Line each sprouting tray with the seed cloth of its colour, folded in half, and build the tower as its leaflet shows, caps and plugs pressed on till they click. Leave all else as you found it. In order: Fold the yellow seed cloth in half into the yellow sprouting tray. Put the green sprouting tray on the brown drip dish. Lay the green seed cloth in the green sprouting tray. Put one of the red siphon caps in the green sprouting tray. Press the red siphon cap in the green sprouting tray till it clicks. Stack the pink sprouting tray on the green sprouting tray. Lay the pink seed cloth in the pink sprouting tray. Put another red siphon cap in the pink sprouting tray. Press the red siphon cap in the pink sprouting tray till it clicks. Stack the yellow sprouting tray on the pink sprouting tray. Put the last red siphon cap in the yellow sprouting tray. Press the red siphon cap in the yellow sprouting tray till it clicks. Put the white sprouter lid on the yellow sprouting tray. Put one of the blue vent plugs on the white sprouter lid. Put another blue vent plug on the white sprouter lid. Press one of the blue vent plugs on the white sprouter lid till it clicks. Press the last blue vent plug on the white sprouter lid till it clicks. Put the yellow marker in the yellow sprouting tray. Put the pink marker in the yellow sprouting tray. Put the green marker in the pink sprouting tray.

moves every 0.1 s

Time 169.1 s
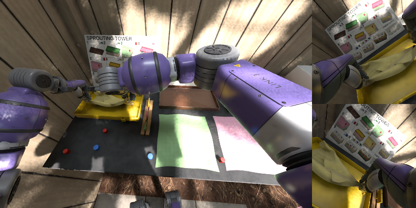C551 R464597341500600500507500600000t515536626i521551626m503550627r487547622e537537315 L413597342501600499493499400000t515464625i522450625m504452626r487453622e402576250

R500489498 L500488501
R500490498 L500490500
R500494499 L500494500
R500498500
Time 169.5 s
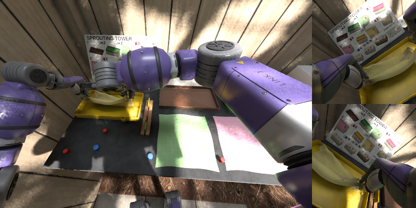C551 R464593340500600500507500600000t515536626i521551626m503550627r487547622e537535315 L412593342501600500493500400000t515464625i522450625m504452626r487453622e402574251

hold
hold
hold
R499492499501500500500 L500493500501500500500
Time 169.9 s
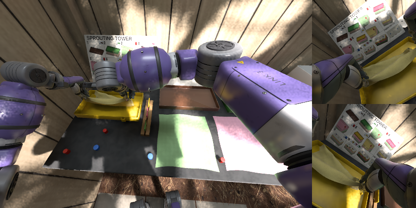C551 R464593340500600500507500600000t515536626i521551626m503550627r487547622e537535315 L412593342501600499493500400000t515464625i522450625m504452626r487453622e402574251

R499485499502500500500 L500486500503500500500
R499482498503500500500 L499482499503500500500
R499483498503500500500 L499483498503500500500
R499482499503500500500e498488500 L499482499503500500500
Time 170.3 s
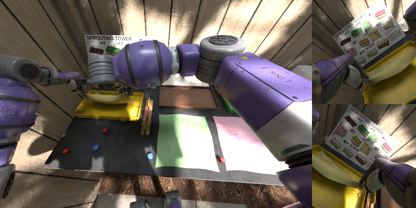C551 R464586340500600504507496600000t515536626i521551626m503550627r487547622e537532315 L412586342501600504493504400000t515464625i522450625m504452626r487453622e400573251

R499482499503500500500e498487500 L499483499503500500500
R499483498503500500500 L499483499503500500500
R499483498503500500500 L500483499503500500500
R499483498503500500500 L500482500503500500500
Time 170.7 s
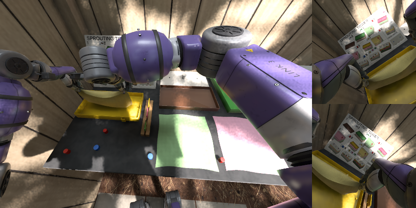C551 R463579339500600508507492599000t515536626i521551626m503550627r487547622e537527315 L412579342501600508493508401000t515464625i522450625m504452626r487453622e399571251

R499483499 L499483499503500500500
R499482499502500500500 L499483499502500500500
R499482498503500500500 L499482499502500500500
R499483498503500499500 L499482499503500500500
